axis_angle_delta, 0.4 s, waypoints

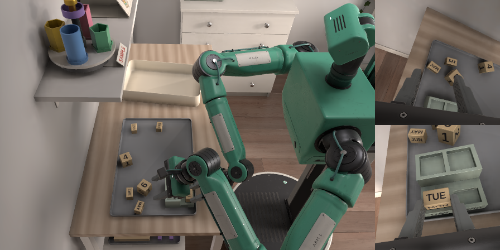R 506 185 51, 72 1 -69, 2 -100 0, 39. L 629 255 214, 62 -11 -78, 10 -97 22, 50. Base. Camera 583 751 1060, -5 -66 -75, -100 4 4

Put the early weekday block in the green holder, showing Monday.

right position: 0.0 0.0 -0.6; rotation: 0.07 1.00 0.02 0.7; gripper: 2.9
left position: -0.1 0.0 0.0; rotation: 0.71 -0.13 -0.69 0.2; gripper: 4.9
base: 0.0 0.0 0.0
